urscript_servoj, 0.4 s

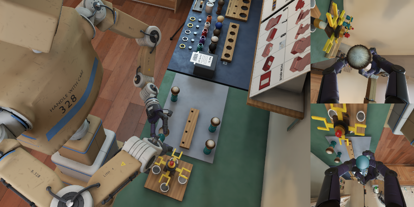R joints 92 21 -94 93 -55 11 -13, 404 -18 240, -1 53 -85, -100 1 2, 27, tips 0 -22 145, 0 22 146. L joints 47 34 -112 95 48 11 -101, 403 22 223, 52 -85 13, 32 33 89, 51, tips 0 34 146, 0 -34 146. Torso joints 594. Base. Camera 506 -417 1151, -16 52 -84, 95 33 2
servoj([1.6080, 0.3658, -1.6453, 1.6319, -0.9640, 0.1902, -0.2341]) # right
rq_move(200) # right
set_thumb([0.000, -0.022, 0.145]) # right
set_index([0.000, 0.022, 0.146]) # right
servoj([0.8242, 0.5958, -1.9507, 1.6545, 0.8452, 0.1856, -1.7683]) # left
rq_move(152) # left
set_thumb([0.000, 0.034, 0.146]) # left
set_index([0.000, -0.034, 0.146]) # left
set_torso([0.594])
set_base([0.000, 0.000, 0.0000])

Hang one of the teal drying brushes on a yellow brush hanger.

servoj([1.6182, 0.3777, -1.6467, 1.6416, -0.9679, 0.1891, -0.2479]) # right
rq_move(229) # right
set_thumb([0.000, 0.009, 0.131]) # right
set_index([0.000, -0.020, 0.123]) # right
servoj([0.8214, 0.6134, -1.9549, 1.6667, 0.8490, 0.1945, -1.7717]) # left
rq_move(142) # left
set_thumb([0.000, 0.037, 0.146]) # left
set_index([0.000, -0.037, 0.146]) # left
